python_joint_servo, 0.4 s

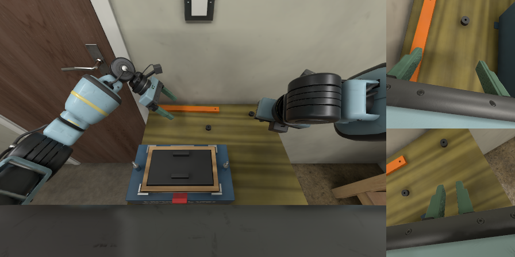R joints 118 52 -93 135 59 -94 -80, 462 -230 170, 50 -16 -85, -30 -95 0, 20. L joints 81 25 -46 76 -92 82 -56, 584 84 98, -4 -68 -73, -100 4 1, 95. Torso joints 417. Base. Head 0 54. Camera 181 0 513, 58 0 -81, 0 -100 0
right.servo_j([2.061, 0.914, -1.630, 2.355, 1.024, -1.633, -1.399])
right.gripper.move(0.020)
left.servo_j([1.407, 0.434, -0.799, 1.330, -1.607, 1.430, -0.980])
left.gripper.move(0.095)
torso.move(0.417)
base.move(0.000, 0.000, 0.000)
head.move(0.001, 0.950)

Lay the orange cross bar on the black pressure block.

left.servo_j([1.439, 0.353, -0.816, 1.067, -1.612, 1.401, -1.171])
